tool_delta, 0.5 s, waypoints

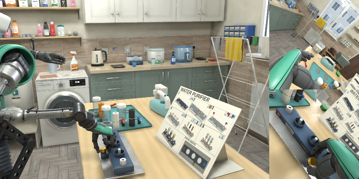R -146 514 990, 0 100 -1, 82 0 58, 32, tips 15 23 124, 24 70 126, 6 70 126, -10 40 66, -21 39 60. L -530 204 1692, 79 27 -55, -55 -8 -83, 96, tips 15 12 123, 21 -106 124, 4 -106 125, -13 -107 122, -28 -104 102. Base. Camera 570, 0 24 97, 100 2 0

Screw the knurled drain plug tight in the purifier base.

R499501498498500385501t500500500i500500500m500500500r500500500l500500500 L500500500 B500500500
